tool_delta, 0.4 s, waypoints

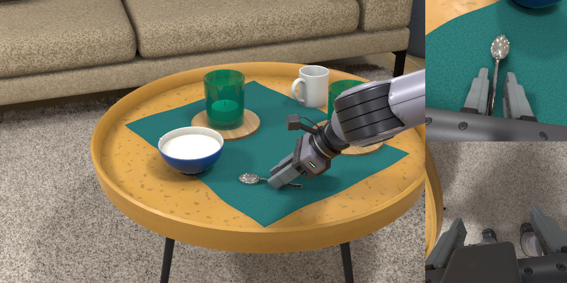R 639 565 1256, 0 100 0, 97 0 24, 94. L 113 697 1044, -68 71 20, 22 -6 97, 24. Camera 1135, -2 50 87, 100 4 0

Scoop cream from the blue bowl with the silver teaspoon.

L514501485500500500501
